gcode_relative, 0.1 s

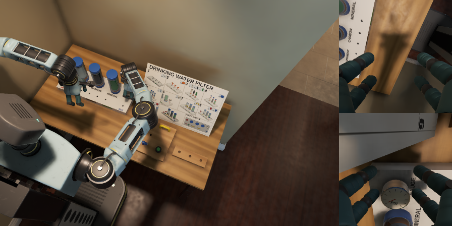R 569 -100 63, 0 0 -100, -100 -3 0, 47, tips 19 -32 131, 19 32 131, -19 31 131, -19 -32 131. L 341 32 311, 0 0 -100, -94 -33 0, 56, tips 19 36 130, 19 -36 131, -19 -36 131, -19 36 131. Base. Camera -35 -456 1322, 41 9 -91, 36 -93 8

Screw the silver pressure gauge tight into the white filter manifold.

T1 G91 G1 X0.0 Y0.0 Z0.0 A0.0 B0.0 C0.0 S46.1
T1 M100 (thumb) 0.0 2.6 0.0
T1 M100 (index) 0.0 -2.7 0.0
T1 M100 (middle) 0.0 -2.4 0.1
T1 M100 (ring) 0.0 2.2 0.3
T2 G91 G1 X0.0 Y0.0 Z0.0 A0.0 B0.0 C0.0 S56.0
